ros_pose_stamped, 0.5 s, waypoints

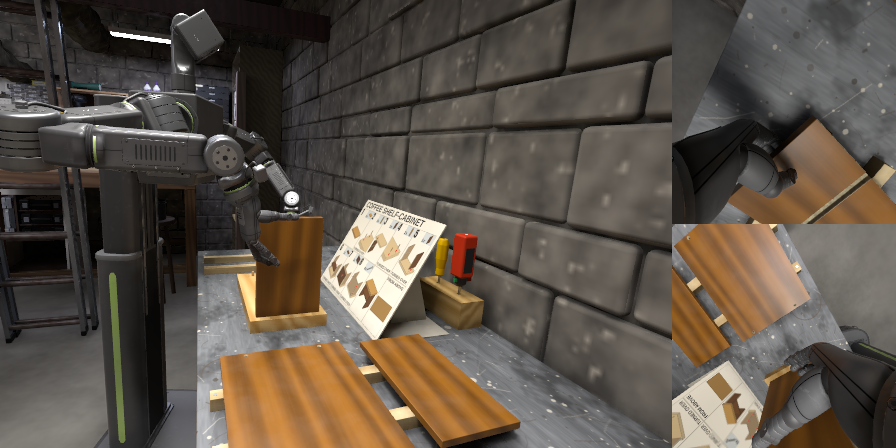R 379 -381 230, 77 48 -42, -36 -22 -91, 81, tips 13 -10 103, 18 89 104, 3 90 105, -11 90 102, -24 88 86. L 354 295 41, 3 -91 -42, 1 -42 91, 11, tips 13 -30 102, 17 -54 105, 3 -54 105, -10 -55 102, -23 -71 92. Base. Camera 444 -1114 406, 5 98 -19, 100 -4 5
right_pose: {position: {x: 0.3790, y: -0.3810, z: 0.2303}, orientation: {x: -0.736, y: 0.410, z: -0.262, w: 0.470}}
right_gripper: {position: 0.0806}
right_thumb: {thumb_x: 0.0125, thumb_y: -0.0104, thumb_z: 0.1033}
right_index: {index_x: 0.0177, index_y: 0.0890, index_z: 0.1043}
right_middle: {middle_x: 0.0033, middle_y: 0.0896, middle_z: 0.1053}
right_ring: {ring_x: -0.0105, ring_y: 0.0899, ring_z: 0.1022}
right_little: {little_x: -0.0237, little_y: 0.0879, little_z: 0.0858}
left_pose: {position: {x: 0.3536, y: 0.2946, z: 0.0411}, orientation: {x: 0.842, y: 0.013, z: 0.008, w: 0.539}}
left_gripper: {position: 0.0111}
left_thumb: {thumb_x: 0.0129, thumb_y: -0.0299, thumb_z: 0.1024}
left_index: {index_x: 0.0170, index_y: -0.0536, index_z: 0.1047}
left_middle: {middle_x: 0.0026, middle_y: -0.0536, middle_z: 0.1054}
left_ring: {ring_x: -0.0104, ring_y: -0.0550, ring_z: 0.1022}
left_little: {little_x: -0.0227, little_y: -0.0708, little_z: 0.0919}
base: {forward: 0.0000, left: 0.0000, turn_left: 0.000}

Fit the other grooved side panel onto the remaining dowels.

right_pose: {position: {x: 0.3789, y: -0.3812, z: 0.2303}, orientation: {x: -0.736, y: 0.410, z: -0.262, w: 0.471}}
left_pose: {position: {x: 0.3529, y: 0.2917, z: 0.0562}, orientation: {x: 0.848, y: 0.013, z: 0.008, w: 0.529}}
left_gripper: {position: 0.0000}
left_thumb: {thumb_x: 0.0160, thumb_y: -0.0533, thumb_z: 0.0912}
left_index: {index_x: 0.0165, index_y: -0.0375, index_z: 0.0986}
left_middle: {middle_x: 0.0038, middle_y: -0.0431, middle_z: 0.1011}
left_ring: {ring_x: -0.0097, ring_y: -0.0497, ring_z: 0.1004}
left_little: {little_x: -0.0227, little_y: -0.0706, little_z: 0.0919}
base: {forward: 0.0000, left: -0.0001, turn_left: 0.000}
